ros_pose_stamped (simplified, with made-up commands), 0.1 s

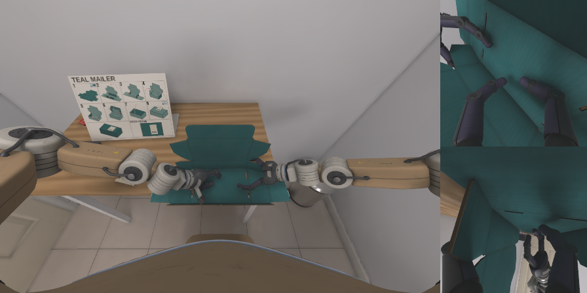R 383 -96 888, 30 77 -56, -96 24 -17, 98, tips 0 -61 145, 0 54 147. L 349 22 886, 33 -56 -76, -38 65 -65, 22, tips 0 18 145, 0 -20 146. Base. Head 0 52. Camera 90 -1 1437, 62 0 -79, 0 -100 0
right_pose: {position: {x: 0.3830, y: -0.0955, z: 0.8884}, orientation: {x: -0.572, y: 0.674, z: 0.224, w: 0.410}}
right_gripper: {position: 0.0980}
right_thumb: {thumb_x: 0.0000, thumb_y: -0.0609, thumb_z: 0.1449}
right_index: {index_x: 0.0000, index_y: 0.0537, index_z: 0.1467}
left_pose: {position: {x: 0.3487, y: 0.0216, z: 0.8863}, orientation: {x: -0.246, y: 0.905, z: -0.336, w: 0.091}}
left_gripper: {position: 0.0215}
left_thumb: {thumb_x: 0.0000, thumb_y: 0.0182, thumb_z: 0.1445}
left_index: {index_x: 0.0000, index_y: -0.0199, index_z: 0.1463}
base: {forward: 0.0000, left: 0.0000, turn_left: 0.000}
head: {pan: 0.000, tilt: 0.902}

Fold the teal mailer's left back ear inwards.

right_pose: {position: {x: 0.3811, y: -0.0953, z: 0.8812}, orientation: {x: -0.579, y: 0.665, z: 0.217, w: 0.420}}
right_gripper: {position: 0.0927}
right_thumb: {thumb_x: 0.0000, thumb_y: -0.0549, thumb_z: 0.1459}
right_index: {index_x: 0.0000, index_y: 0.0544, index_z: 0.1462}
left_pose: {position: {x: 0.3466, y: 0.0240, z: 0.8774}, orientation: {x: -0.244, y: 0.907, z: -0.331, w: 0.089}}
left_gripper: {position: 0.0474}
left_thumb: {thumb_x: 0.0000, thumb_y: 0.0437, thumb_z: 0.1491}
left_index: {index_x: 0.0000, index_y: -0.0202, index_z: 0.1462}
base: {forward: 0.0001, left: -0.0001, turn_left: 0.000}
